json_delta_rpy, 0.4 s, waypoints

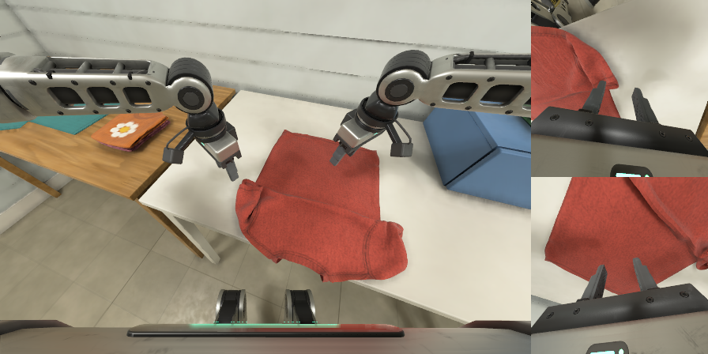R 445 -201 889, 18 6 -98, -54 84 -5, 47. L 404 96 883, 8 -8 -99, 75 66 1, 47. Base. Head 0 52. Camera 116 0 1215, 62 0 -78, 0 -100 0

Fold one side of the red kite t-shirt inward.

{"right": {"position": {"x": 104.5, "y": 62.3, "z": -24.0}, "rotation": {"roll": 3.7, "pitch": -6.7, "yaw": -24.7}}, "left": {"position": {"x": -8.0, "y": -19.3, "z": -25.5}, "rotation": {"roll": -1.2, "pitch": -0.5, "yaw": 23.3}, "grip": 0.40}}
